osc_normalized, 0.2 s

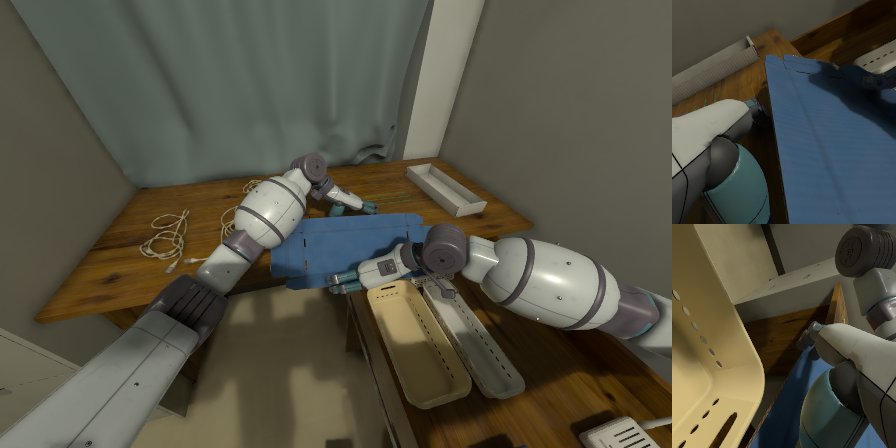R 614 -154 79, 60 9 -79, -18 98 -2, 119, tips 21 -45 130, 30 160 130, 5 158 133. L 792 -142 99, -14 -1 -99, -12 99 0, 119, tips 23 45 130, 30 -160 130, 6 -161 131. Base. Head -9 40. Camera 229 -13 610, 76 -11 -64, -15 -99 0

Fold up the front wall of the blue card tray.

[0.005, 0.008, -0.064, 0.010, -0.041, -0.004, -1.00, 0.000, 0.000, 0.000, 0.000, 0.000, 0.000, 0.008, 0.020, -0.015, -0.012, 0.001, -0.050, 0.000, 0.000, 0.000, -1.00, -0.009, -0.002, -0.001, 0.000, 0.000, 0.000, 0.000, 0.000, 0.000, 0.000, 0.000, 0.000, 0.000, 0.000]
